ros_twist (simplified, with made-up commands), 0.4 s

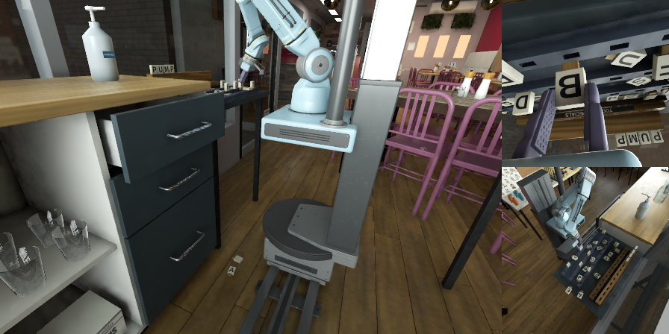R 435 -130 881, 42 4 -91, -10 100 -1, 31. Base. Camera -127 988 982, 37 -83 -42, -91 -42 3

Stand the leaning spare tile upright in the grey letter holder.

twist: {linear: {x: 0.000, y: 0.000, z: -0.009}, angular: {x: 0.00, y: -0.01, z: -0.01}}
gripper: {position: 0.021}
cmd_vel: {linear: {x: 0.000, y: 0.000}, angular: {z: 0.000}}
